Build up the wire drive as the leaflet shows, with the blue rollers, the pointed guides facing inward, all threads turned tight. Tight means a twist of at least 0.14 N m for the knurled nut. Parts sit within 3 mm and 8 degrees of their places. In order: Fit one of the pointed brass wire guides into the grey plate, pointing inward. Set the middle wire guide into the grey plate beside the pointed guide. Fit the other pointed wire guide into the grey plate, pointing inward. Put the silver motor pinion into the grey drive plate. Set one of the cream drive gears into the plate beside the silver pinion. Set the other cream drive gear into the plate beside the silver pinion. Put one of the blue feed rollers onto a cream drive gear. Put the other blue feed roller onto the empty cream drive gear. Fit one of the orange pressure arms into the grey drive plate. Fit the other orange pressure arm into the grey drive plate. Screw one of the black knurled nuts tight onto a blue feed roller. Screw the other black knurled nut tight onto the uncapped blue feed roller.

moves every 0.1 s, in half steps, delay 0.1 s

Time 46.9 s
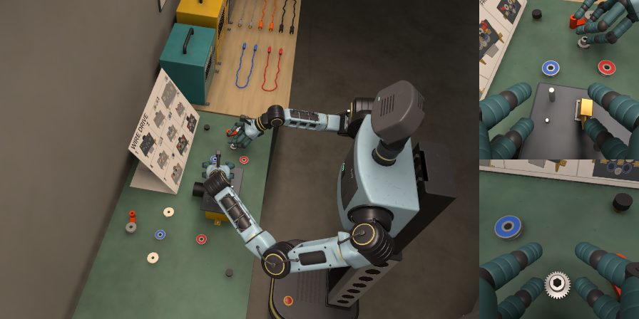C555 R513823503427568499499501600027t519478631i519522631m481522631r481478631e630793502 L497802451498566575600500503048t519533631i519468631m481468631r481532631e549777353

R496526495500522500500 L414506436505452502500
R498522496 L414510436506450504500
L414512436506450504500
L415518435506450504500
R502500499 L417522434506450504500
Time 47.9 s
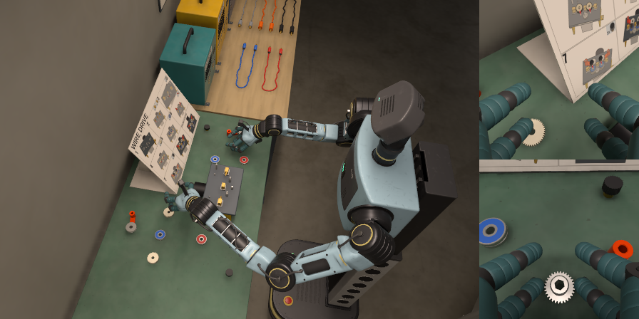C555 R512828503428569511515500599027t519478631i519522631m481522631r481478631e628797495 L459810424445559559573499568049t519533631i519468631m481467631r481532631e552780347

L474562477502476504500
L491544489
L498524495
L501508497
L502502499498498501500
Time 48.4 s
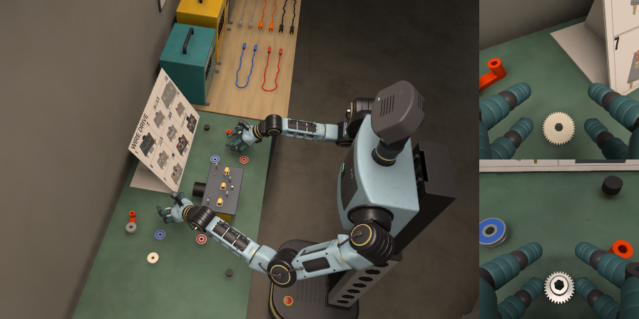C555 R512828503428569511515500599027t519478631i519522631m481522631r481478631e628797495 L454819420437557552563499578049t519533631i519468631m481468631r481532631e554782350

hold
hold
hold
hold
hold
hold
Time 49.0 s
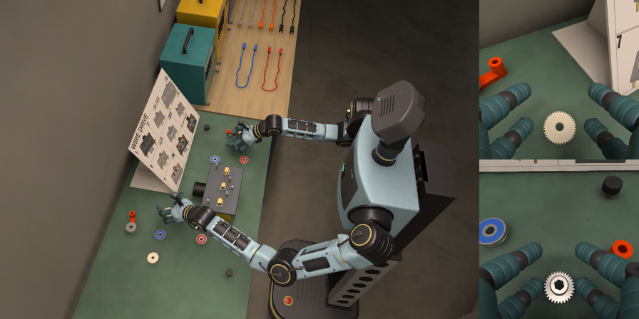C555 R512828503428569511515500599027t519478631i519522631m481522631r481478631e628797495 L454820420436557551562500578049t519533631i519468631m481468631r481532631e554782351

R501498497
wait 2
Rm500492500r500509500
hold
Rr500507500
hold
Rm500497499
Rm500495499r500503499
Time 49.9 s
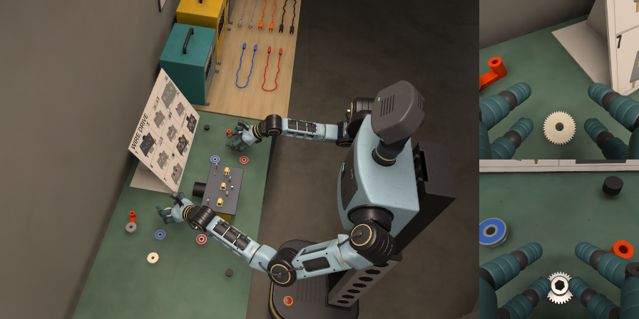C555 R512828503428569511515500599027t519478631i519522631m481516632r481485632e628797495 L454820420436557551562500578049t519533631i519468631m481468631r481532631e554782351

Rm500494498r500504499
Rm500493498r500505498
Rm500493497r500506498
Rr500507497
hold
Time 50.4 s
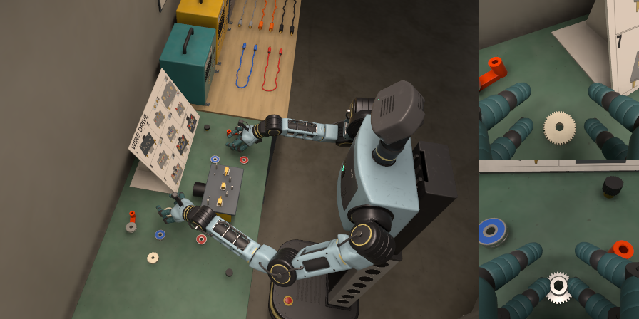C555 R512828503428569511515500599027t519478631i519522631m481514631r481485631e628797495 L454820420436557551562500578049t519533631i519468631m481468631r481532631e554782351

hold
R502470495501502502500
R501440488
R500410467500504500500
R500396443500506500500e466508489
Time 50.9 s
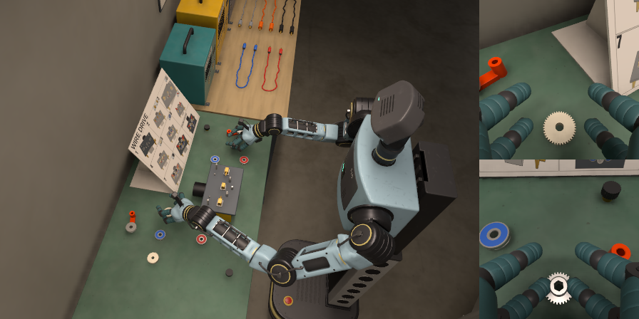C555 R512824502428568511515500599027t519478631i519522631m481514631r481485631e628797495 L454820420436557551562500578049t519533631i519468631m481468631r481532631e554782351

R499398415500506500500e456512476 L503498497
R498410395500508500500e448516462
R499424377500508500500e443518447
R499436368500508500500e439516438
R499446362500508500500e437512430
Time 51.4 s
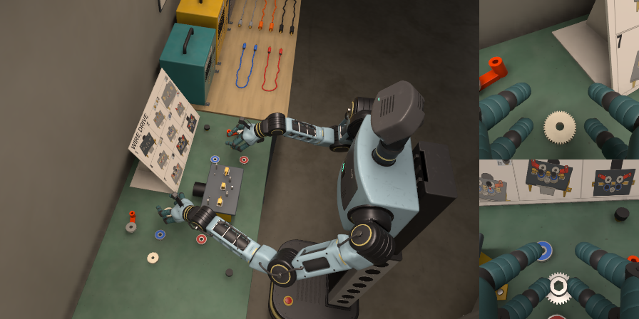C555 R511806486428568514520500598027t519478631i519522631m481514631r481485631e620800489 L454820420436557551562500578049t519533631i519468631m481468631r481532631e554782350

R497454358500506500500e437508425
R496462357500506500500e439504420
R498470356500506500500e443500418
R498482360500506500500e452496419
R500494370498506501500e464494426
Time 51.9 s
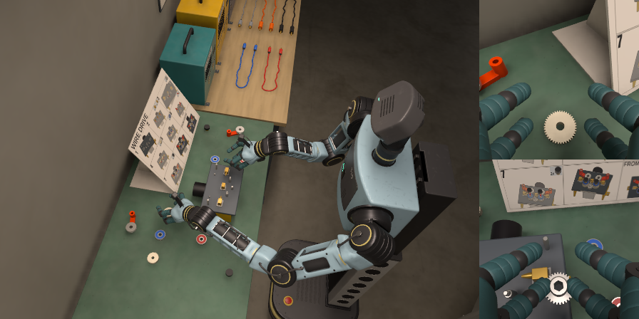C555 R511797458430568519525500597027t519478631i519522631m481514631r481485631e608802474 L454820419436557551562500578049t519533631i519468631m481468631r481532631e554782350

R500512399498504501500
R502524433
R504524465
hold
R502506495500500500500
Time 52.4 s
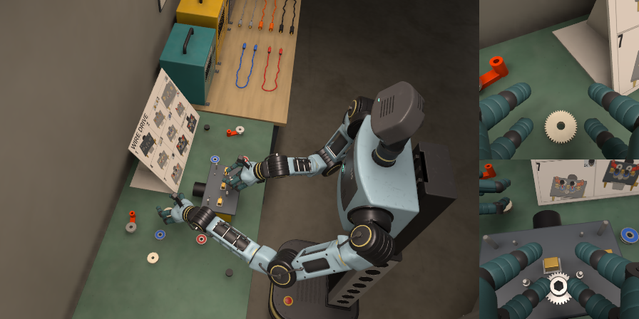C555 R510799438430568521528500596027t519478631i519522631m481514631r481485631e604801463 L454820419436557551562500578049t519533631i519468631m481468631r481532631e554782350

hold
hold
hold
R503506501
R501514502498498501500
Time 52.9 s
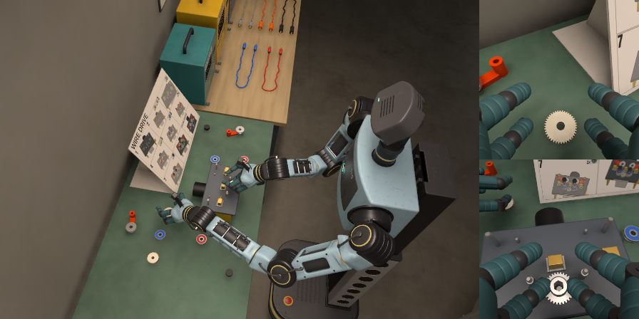C555 R510800438430568521528500596027t519478631i519522631m481514631r481485631e604801463 L454820419436557551562500578049t519533631i519468631m481468631r481532631e554782350

R501522502
R501526502
R503528501
R503528501
hold
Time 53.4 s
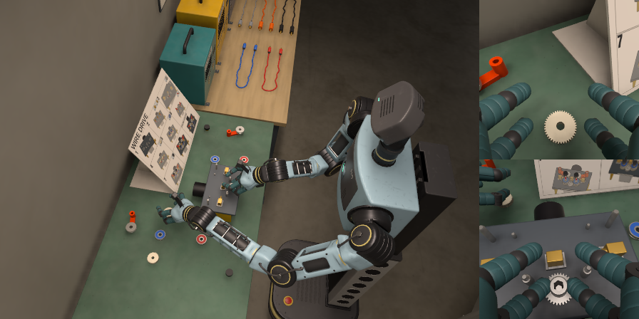C555 R510805438430568520528501596027t519478631i519522631m481514631r481485631e606801464 L454820419436557551562500578049t519533631i519468631m481468631r481532631e554782350

R503510501
hold
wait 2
Rm500509500r500493500
Rm500508499r500491500
Rr500491499
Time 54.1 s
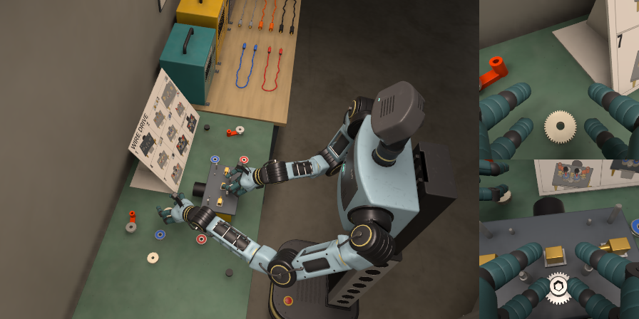C555 R510807438430568520527501596027t519478631i519522631m481515631r481484631e607802464 L454820419436557551562500578049t519533631i519468631m481468631r481532631e554782350

Rm500504500r500496500
Rm500500501r500501500
R502498499r500503501
hold
Rm500499500r500502500
Rm500499500
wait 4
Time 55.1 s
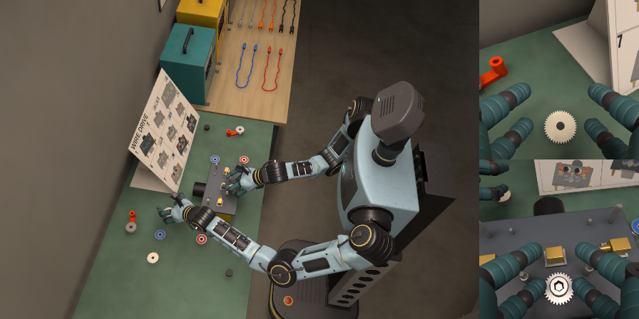C555 R510807438430568520527501596027t519478631i519522631m481520631r481480631e607802464 L454820419436557551562500578049t519533631i519468631m481468631r481532631e554782350

R503500501
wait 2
R502472508500498500500t500490500i500511500m500513500r500487500 L497520508
R498448519500494500500e476494511 L491542513
R486434551501486502500 L490554516
R475438584501478502500 L492552510500498500500
R467458612502472504500 L496536506
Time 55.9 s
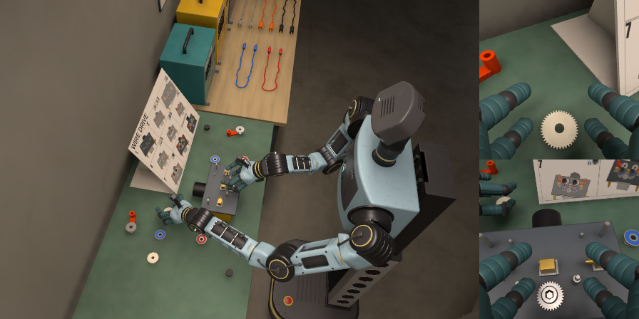C555 R509800442429568517523500597047t519468631i519531631m481531631r481468631e605801466 L452826421436557551563500578049t519533631i519468631m481468631r481532631e553781354

R465478626500470504500t500499500
R463500631500468504500e509490597
R463516631500468504500e514484599
R463536627500468504500
R466554619501470506500
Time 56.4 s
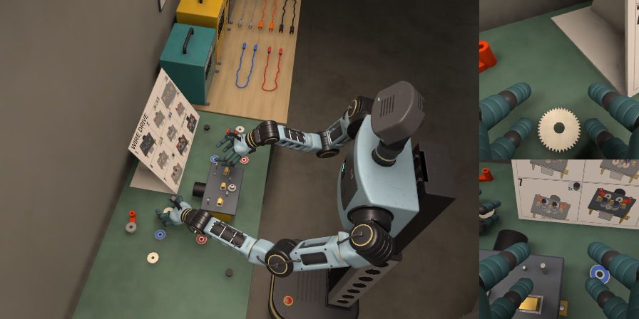C555 R501798467426567500501500600049t519467631i519533631m481533631r481467631e605800483 L451830422436557551562500579049t519533631i519468631m481468631r481532631e552780357

R473578600501470506500
R481596579500472504500
R490596551500480504500
R497586528499488503500
R502558510
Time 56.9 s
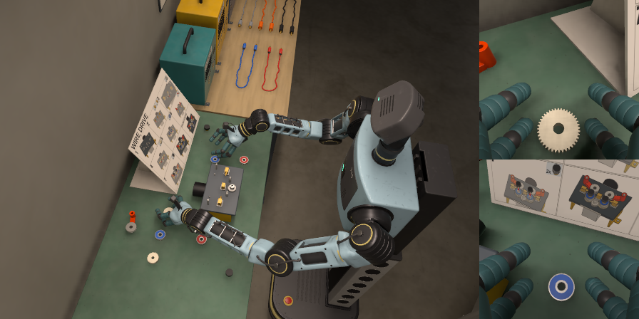C555 R495816485425565485481500598049t519467631i519533631m481533631r481467631e612796496 L451830422436557551562500579049t519533631i519468631m481468631r481532631e552780357

R503530501
hold
hold
hold
hold
hold
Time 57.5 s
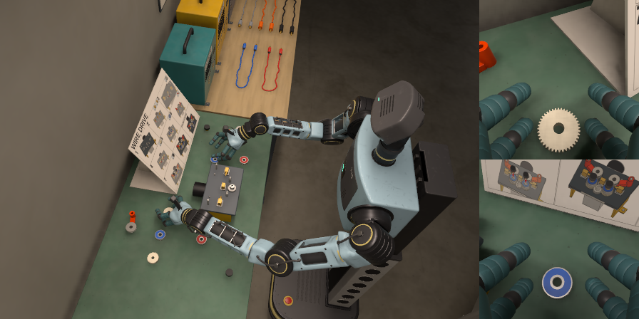C555 R495820485425565485480500598049t519467631i519533631m481533631r481467631e612796496 L451830422436557551562500579049t519533631i519468631m481468631r481532631e552780357

hold
R501498497 L504498500
R500498496
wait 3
Lm500508500r500492500
Lm500510500r500490500
hold
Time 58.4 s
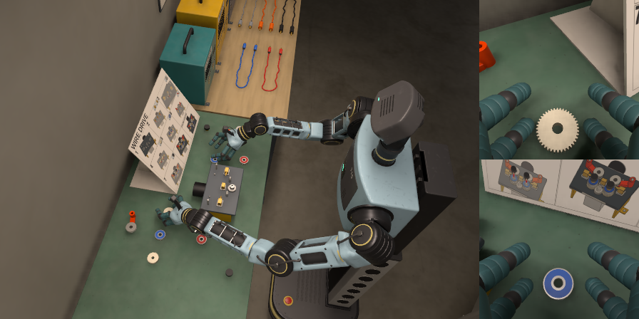C555 R495820485425565485480500598049t519467631i519533631m481533631r481467631e612796496 L452830422436557551562500579049t519533631i519468631m481471631r481529631e552780357

hold
Lm500507499r500494499
Lm500510498r500491498
Lm500513497r500488497
Lm500515496r500486496
Lm500516496r500484496
Lm500516495
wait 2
L504472500500506500500
L510444502500512500500e493494470
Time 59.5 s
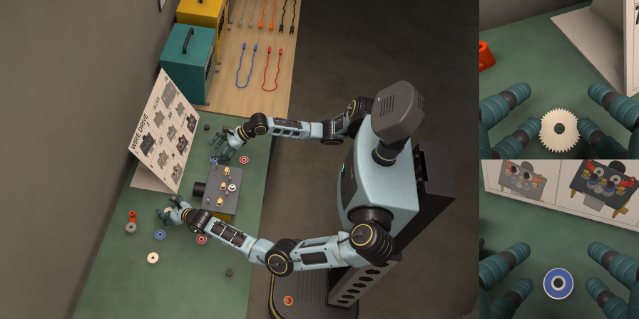C555 R495820485425565485480500598049t519467631i519533631m481533631r481467631e612796496 L452830422436557551562500579049t519533631i519468631m481475632r481525632e552780357

L523416507500524500500e489492452
R504498498 L539406513500536500500e488488446
L560406521500544500500
L577412529502550499500
L589424536502552499500
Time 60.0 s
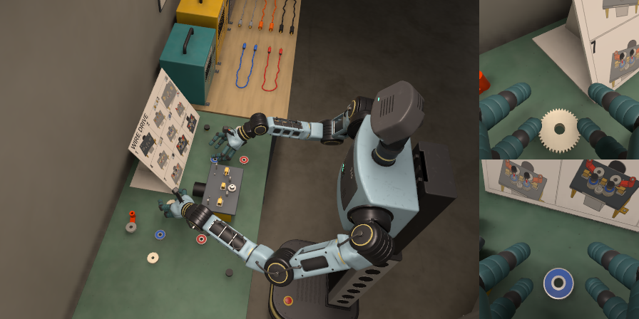C555 R495820485425564485480500598049t519467631i519533631m481533631r481467631e612797496 L457816424445558560574500567049t519533631i519468631m481476631r481525632e551779349

L598432541502554499500
L603442543500554500500
L606450544500554500500
L609456545502554499500
L610462544502552499500
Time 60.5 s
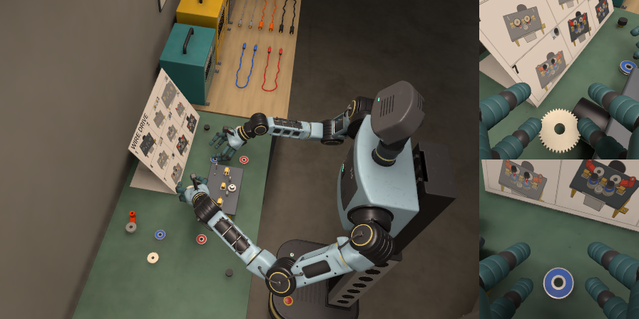C555 R495820485425565485480500598049t519467631i519533631m481533631r481467631e612797496 L476802433469558576593500537049t519533631i519468631m481476631r481525632e551779342

L611466546502552499500
L611472546500552500500
L609482545499552498500
L602494541499548498500
L584512534501538497500
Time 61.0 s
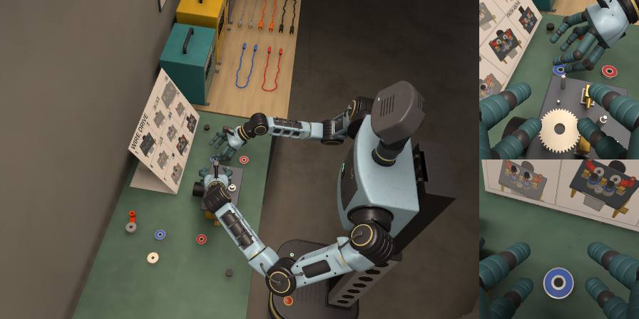C555 R495820485425564485480500598049t519467631i519533631m481533631r481467631e612797496 L498796442497558582600501503049t519533631i519468631m481476631r481525632e552779343

L559524524502524499500
L534522513
hold
hold
L504500498500502500500
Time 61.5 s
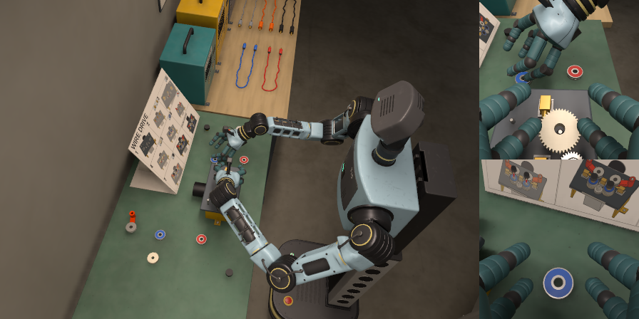C555 R495820485425565485480500598049t519467631i519533631m481533631r481467631e612797496 L510799447512557581599500486049t519533631i519468631m481476631r481525632e553781345

hold
hold
hold
hold
L502508499
L502516499
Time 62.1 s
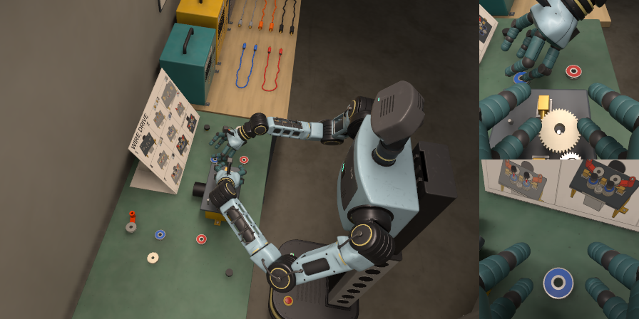C555 R495820485425565485480500598049t519467631i519533631m481533631r481467631e612797496 L510799447512557581599500485049t519533631i519468631m481476631r481525632e553781345

L502522499e502500499
L502526499
L501528497500498500500
L501528497
L502528499
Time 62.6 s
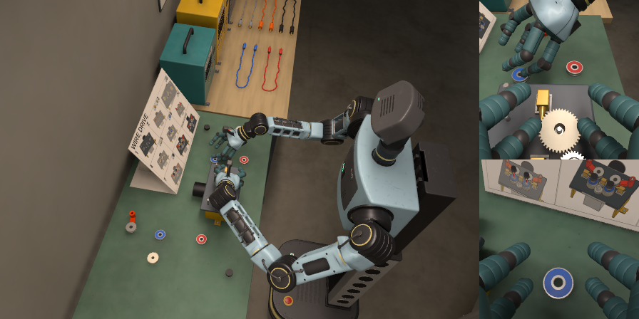C555 R495820485425565485480500598049t519467631i519533631m481533631r481467631e612796496 L510805448512557581599500485049t519533631i519468631m481476631r481525632e554782345

L502526499
L502518499
hold
hold
L503500497
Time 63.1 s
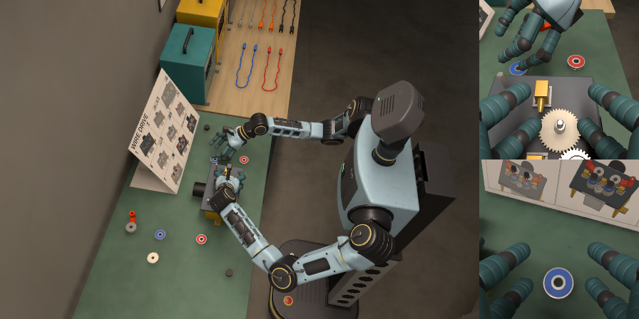C555 R495820485425565485480500598049t519467631i519533631m481533631r481467631e612796496 L510809448512557581599500486049t519533631i519468631m481476631r481525632e555783346

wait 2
Lm500491500r500510500
L502500499m500488500r500512500
Lm500488500r500512500
Lm500493500r500506500
Lm500501500r500499500
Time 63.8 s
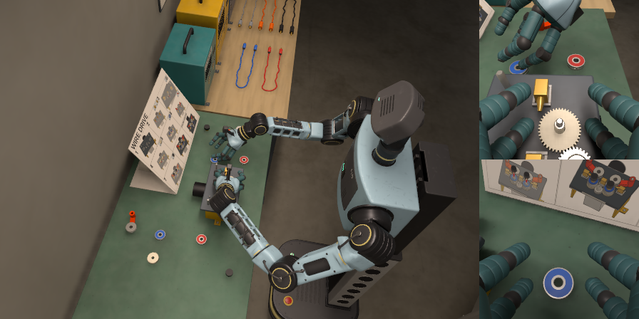C555 R495820485425565485480500598049t519467631i519533631m481533631r481467631e612796496 L510809448512557581599500486049t519533631i519468631m481467631r481534632e555783346

Lm500504500r500496500
Lr500496499
Lr500497499
hold
hold
L496476491500496500500m500499500r500501500
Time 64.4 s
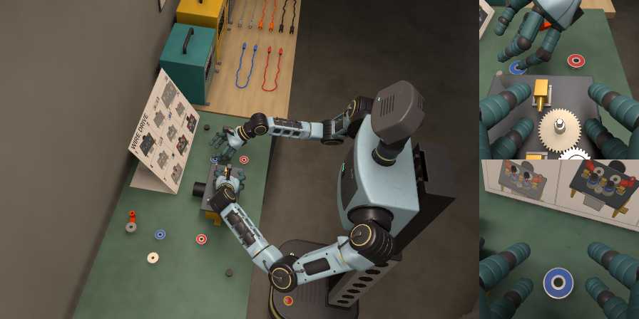C555 R495820485425565485480500598049t519467631i519533631m481533631r481467631e612796496 L510809448512557581599500486049t519533631i519468631m481468631r481532631e555783346

L486454480500490500500
L465440457500478500500
L445440433498468501500
L427452412498460501500
L418466401498456501500
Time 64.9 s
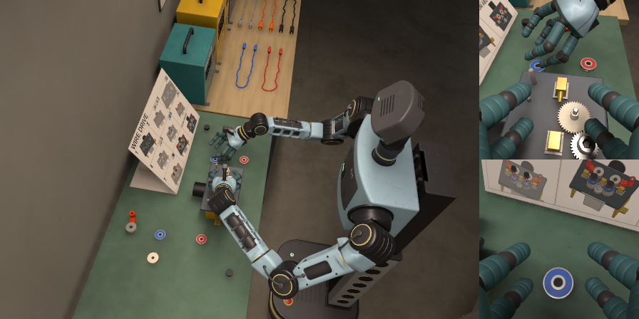C555 R495820485425564485480500598049t519467631i519533631m481533631r481467631e612796496 L504800440501558581600500499049t519533631i519468631m481468631r481532631e554781341

L414480399500454500500
L411488398500454500500
L411494398500454500500
L411498398498454501500
L413502397498454501500
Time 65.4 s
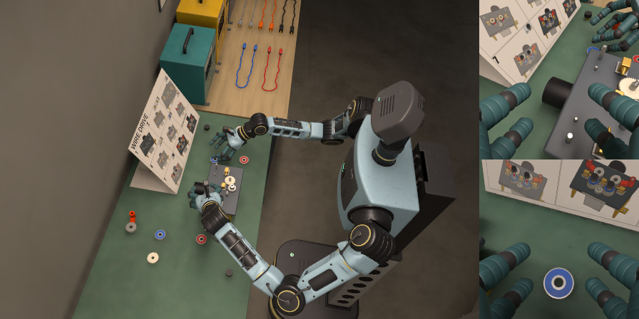C555 R495820485425564485480500598049t519467631i519533631m481533631r481467631e612796496 L483797418473559577594499533049t519533631i519468631m481467631r481532631e556779328

L413506397497454499500e503486468
L413510397497454499500
L413514397497454499500
L414520399498454501500
L415528400498454501500
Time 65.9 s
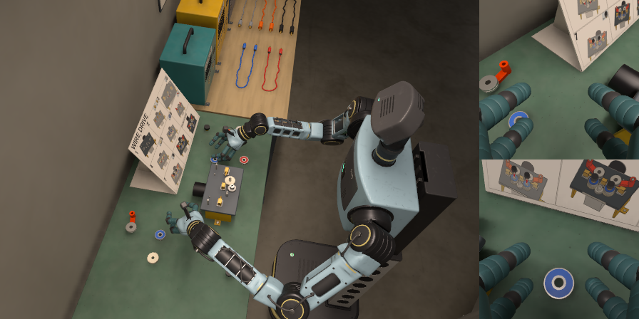C555 R495820484425565485480500598049t519467631i519533631m481533631r481467631e612797496 L466799398454560565581499559049t519533631i519468631m481467631r481532631e557777323

L417538404498454501500
L420548407498452501500
L429566418497454499500
L442580432497456499500
L461584454498468501500
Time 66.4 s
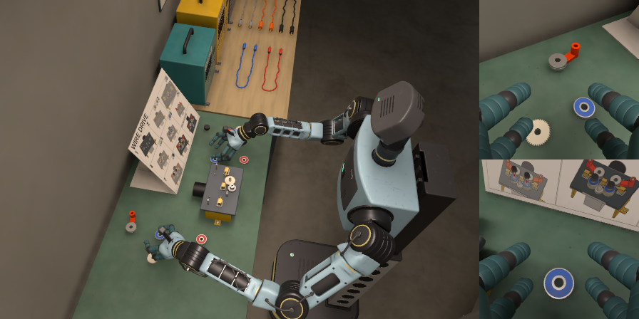C555 R495820484425565485480500598049t519467631i519533631m481533631r481467631e612797496 L448810377435561545556499583049t519533631i519468631m481467631r481532631e556777326

L480576476498480501500
L493550490498490501500
L501526497
hold
hold
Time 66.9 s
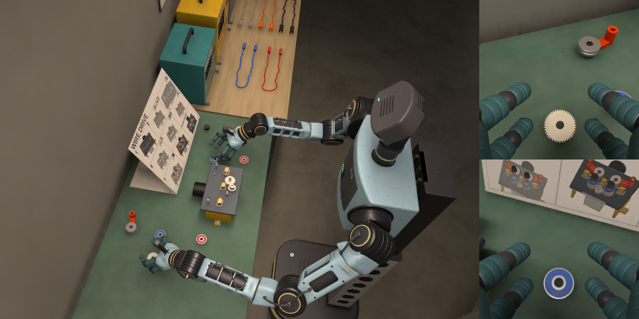C555 R495820484425565485480500598049t519467631i519533631m481533631r481467631e612797496 L445820374431561539549500587049t519533631i519468631m481467631r481533631e556779329

hold
L503500501
L499512503
L493532508
L487548510
L487554510499498503500
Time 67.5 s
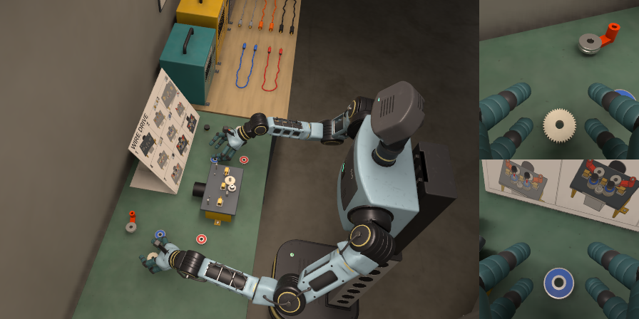C555 R495820484425565485480500598049t519467631i519533631m481533631r481467631e612797496 L444822374431561539548500587049t519533631i519468631m481467631r481533631e555779330

L493544508
L500528504
hold
hold
hold
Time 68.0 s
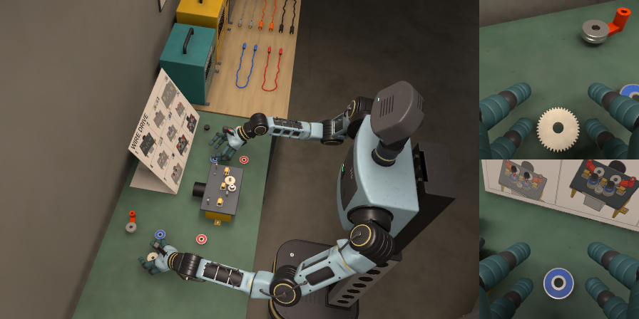C555 R495820485425565485480500598049t519467631i519533631m481533631r481467631e612797496 L442830376430561538548500588049t519533631i519468631m481467631r481533631e554780336

L502498499
Lm500509500r500492500
Lm500510500r500490500
hold
Lr500490500
Lm500506499r500490499
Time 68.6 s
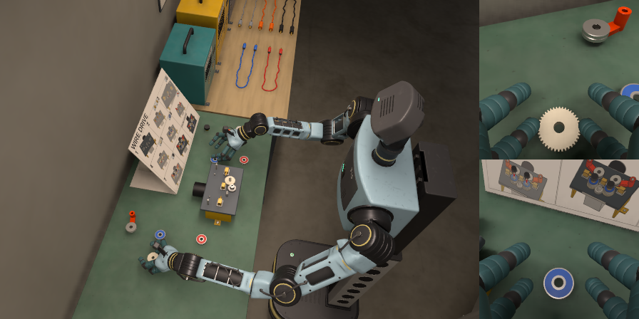C555 R495820485425565485480500598049t519467631i519533631m481533631r481467631e612797496 L442830376430561538548501588049t519533631i519468631m481474632r481526631e554780336

Lm500509498r500488498
Lm500512496r500487497
Lm500514496r500486496
Lm500515496
Lm500516496
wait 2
L512480508500506500500
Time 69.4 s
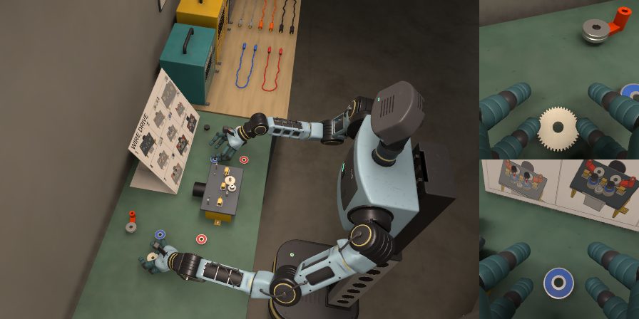C555 R495820485425565485480500598049t519467631i519533631m481533631r481467631e612797496 L442830376430561538548500588049t519533631i519468631m481475632r481524632e554780336

L526460519500512500500e507498473
L545444536500524500500e516498458
L563438552500534500500
L577436562500542500500
L584438567502548499500
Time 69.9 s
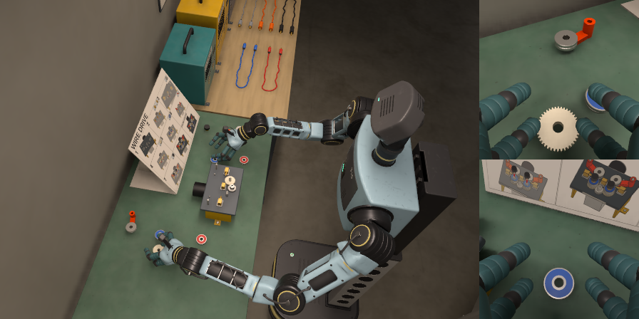C555 R495820484425565485480500598049t519467631i519533631m481533631r481467631e612796496 L451821383437561548561501579049t519533631i519468631m481475632r481524632e557780328

L585438571502550499500
L586440573502550499500
L586442573500550500500
L589442574500550500500
L588444572501550497500
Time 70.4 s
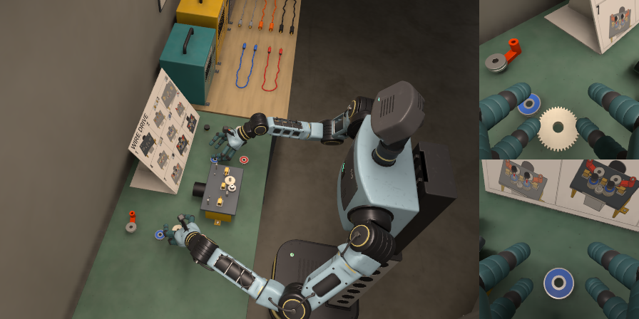C555 R495820484425565485480500598049t519467631i519533631m481533631r481467631e612796496 L468809398456561566584501555049t519533631i519468631m481475632r481524632e559779323

L589444574501550497500
L589446574502550499500
L590448576502550499500
L590452576500550500500
L590456576500550500500
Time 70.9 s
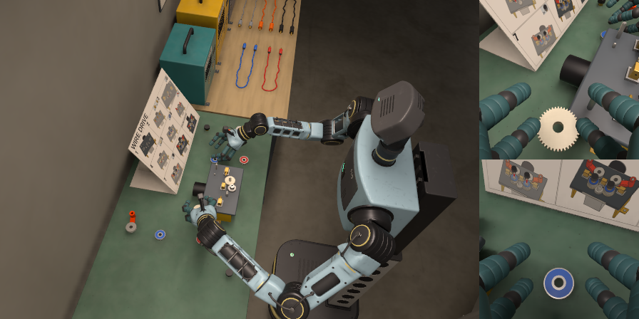C555 R495820484425565485480500598049t519467631i519533631m481533631r481467631e612796496 L484799412478561576596501527049t519533631i519468631m481475632r481524632e558778324

L592462577500550500500
L592470577502548499500
L588492572502546499500
L577514562502542499500
L556532545500530500500
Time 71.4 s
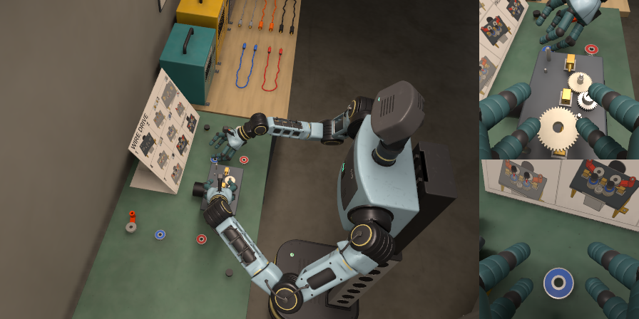C555 R495820485425565485480500598049t519467631i519533631m481533631r481467631e612796496 L503794427504561579600501495049t519533631i519468631m481475632r481524632e554778330

L533538524
L516528510
L508514503
hold
hold
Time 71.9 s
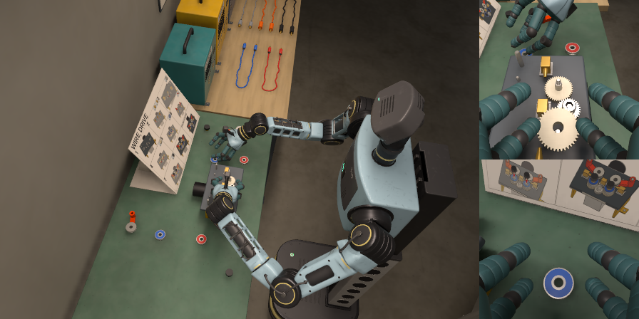C555 R495820485425565485480500598049t519467631i519533631m481533631r481467631e612796496 L508800432512561578599501485049t519533631i519468631m481475632r481524632e554780334

L502500499
hold
L501504497
L501510497502500499500
L500518496
L501522497
L501526497
